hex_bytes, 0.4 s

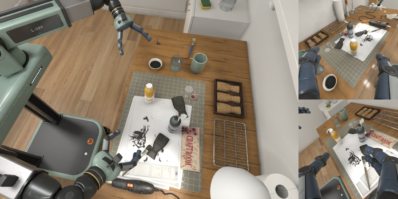R -78 604 140, 44 57 69, 68 29 -67, 82, tips 0 -53 146, 12 46 147, -12 46 147. L -68 598 612, 47 52 -71, -87 16 -46, 126, tips 0 75 145, 12 -74 147, -12 -74 147. Camera 875, 0 88 47, 100 0 0

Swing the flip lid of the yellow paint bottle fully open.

7DD5E6C0470571F78F5C78007CE7EE80087D80180087D8017E7735A3A7376FC845000800800800800800800800800800
